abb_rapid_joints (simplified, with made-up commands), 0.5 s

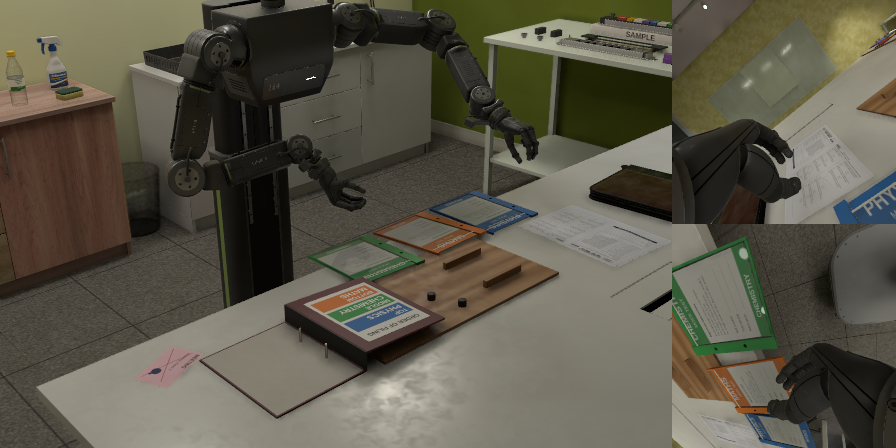R joints 0 25 -65 125 -20 -63 -138, 341 31 92, 85 52 -8, -7 -4 -100, 22, tips 12 22 105, 18 56 106, 4 56 106, -10 57 103, -23 59 92. L joints 42 81 -75 100 156 19 -67, 540 423 150, 47 -6 -88, -88 -3 -47, 25, tips 12 -21 104, 20 -58 106, 5 -58 105, -8 -34 56, -18 -33 50. Torso joints 752. Base. Camera 1862 -1284 920, -71 57 -41, 64 77 -3
T_ROB_R: MoveAbsJ [0.1,25.5,-65.0,124.9,-20.1,-63.1,-137.9], v10, fine, tool0;
T_ROB_R: g_MoveTo 21.5;
T_ROB_R: Set_thumb [12.1,22.2,104.9];
T_ROB_R: Set_index [17.7,56.5,105.5];
T_ROB_R: Set_middle [3.8,56.2,105.5];
T_ROB_R: Set_ring [-10.4,57.1,102.5];
T_ROB_R: Set_little [-23.4,59.0,91.7];
T_ROB_L: MoveAbsJ [42.4,80.7,-74.5,100.1,156.2,18.7,-66.7], v10, fine, tool0;
T_ROB_L: g_MoveTo 24.7;
T_ROB_L: Set_thumb [12.3,-20.6,104.3];
T_ROB_L: Set_index [19.8,-57.6,105.5];
T_ROB_L: Set_middle [5.5,-58.0,104.9];
T_ROB_L: Set_ring [-8.3,-33.6,55.6];
T_ROB_L: Set_little [-18.1,-33.0,49.8];
Set_torso [752.0];
Set_base [0.0,0.0,0.0];

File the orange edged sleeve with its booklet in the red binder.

T_ROB_R: MoveAbsJ [-0.7,20.0,-65.6,103.1,-31.8,-43.6,-127.8], v200, fine, tool0;
T_ROB_R: Set_thumb [12.2,21.9,105.0];
T_ROB_R: Set_index [17.7,56.2,105.4];
T_ROB_R: Set_middle [3.8,56.4,105.6];
T_ROB_R: Set_little [-23.4,58.9,91.7];
T_ROB_L: g_MoveTo 24.6;
T_ROB_L: Set_thumb [12.0,-19.9,104.2];
T_ROB_L: Set_ring [-8.9,-33.7,55.8];
T_ROB_L: Set_little [-17.7,-33.0,50.6];
Set_base [0.0,0.1,0.0];
